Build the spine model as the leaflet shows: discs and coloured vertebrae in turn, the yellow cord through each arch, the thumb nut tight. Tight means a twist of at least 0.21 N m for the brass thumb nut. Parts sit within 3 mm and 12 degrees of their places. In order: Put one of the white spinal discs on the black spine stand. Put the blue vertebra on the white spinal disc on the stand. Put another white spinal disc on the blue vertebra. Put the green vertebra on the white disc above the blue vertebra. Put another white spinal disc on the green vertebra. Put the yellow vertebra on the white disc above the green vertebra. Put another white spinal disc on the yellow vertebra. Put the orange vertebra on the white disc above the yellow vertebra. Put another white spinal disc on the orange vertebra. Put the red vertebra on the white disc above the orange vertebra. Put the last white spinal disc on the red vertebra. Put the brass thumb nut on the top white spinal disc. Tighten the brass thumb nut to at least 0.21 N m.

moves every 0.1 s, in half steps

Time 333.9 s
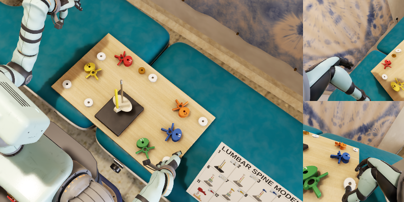C567 R521893354477590536584500554030t513510591i513569591m505537562e465843270 L433814460500600500437500422080t513510603i518411604m503411605e390829413

R500524500
R500528500
R500528500t500501500
R500522500t500502500i501498500m500500499
R500514498i500498500m500500501
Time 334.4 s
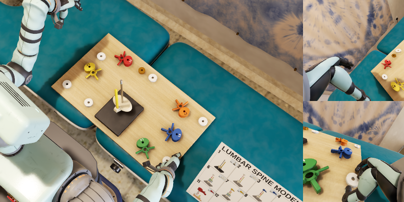C567 R521901355476590536584500554029t513511591i513568591m505537562e467843271 L433814460500600500437500422080t513510603i518411604m503411605e390829413

R500512498t500502500i500497500m500500499
R500510498t500501500i500499500m500500501
R498506498t499500500
Rt500505500i501495500
Rt500505500
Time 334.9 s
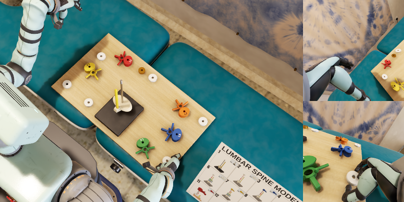C567 R521903355477590536584500554027t514512590i513566591m505537563e467843272 L433814460500600500437500422080t513510603i518411604m503411605e389829413

hold
Ri500495500
Ri500495500
Rt499504500
Rt499500500i500499500m500500499
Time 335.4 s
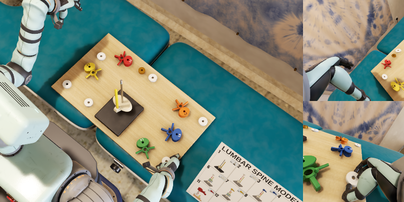C567 R521903355477590536584500554022t514514590i514560591m505537563e467843272 L433814460500600500437500422080t513510603i518411604m503411605e389829413

Rt499501500m500500498
Rm500500497
Rt499502500i500498500
Rm500500498
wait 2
R500500500
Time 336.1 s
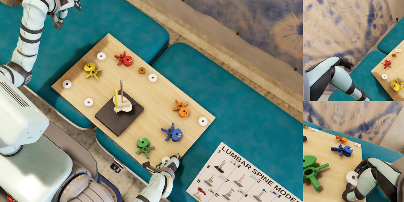C567 R521903355477590536584500554021t515515590i514561591m505537559e467843272 L433814460500600500437500422080t513510603i518411604m503411605e389829413

R500496500
R498490498
R498478498
R498460500500498500500
R497444505500494500500
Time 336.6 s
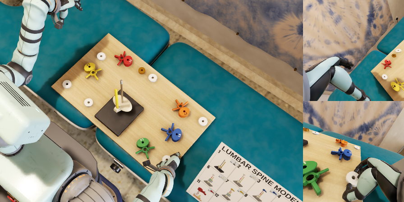C567 R521897355476590536583500555021t514515591i514561591m505537559e466843271 L433814460500600500437500422080t513510603i518411604m503411605e390829413

R494426511500486500500
R489410518502480500500
R485404526502474500500
R482402530500470502500
R478400533500468502500e561490508
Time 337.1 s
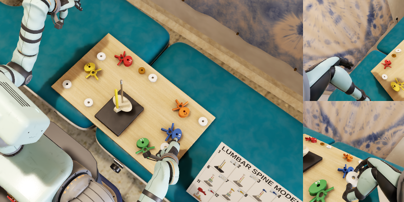C567 R517872361469590530569500572021t514515591i514561591m505537559e476841268 L433814460500600500437500422080t513510603i518411604m503411605e389829413

R476400533500468502500
R473402536500468502500
R471404536500468500500
R467406539500466500500
R466406542500464502500e582472551
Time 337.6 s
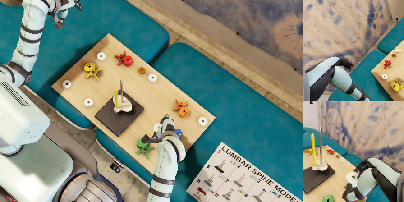C567 R509847371462591519544500590021t514515591i514561591m505537559e496836275 L433814460500600500437500422080t513510603i518411604m503411605e389829413

R462408544500464502500e580466562 L498498498
R460410545500462502500e577460568
R460416545500462502500e570456574
R462424544500466502500e558456574
R470444533500474502500e538466560
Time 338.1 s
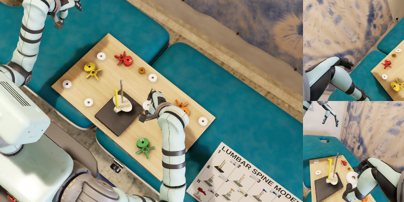C567 R500825383457590505513500599021t514515591i514561591m505537559e515825293 L433814460500600500437500422080t513510603i518411604m503411605e389829413

R478462521500482502500
R487480509
hold
hold
hold
hold
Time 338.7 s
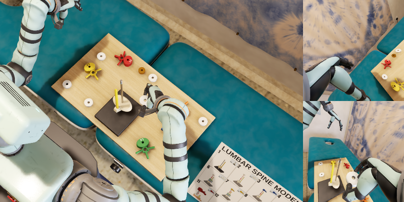C567 R497822385456590503508500600021t514515591i514561591m505537559e518822298 L433814460500600500437500422080t513510603i518411604m503411605e389829413

R498508500500498500500e528480486 L498508498e487508509
R498524500e556464473 L498524498e469522520
R500538500e560468472 L500540500e455532531
R500548500e551480478 L500548502e436532539
R500546498e540490484 L500548500e427522545
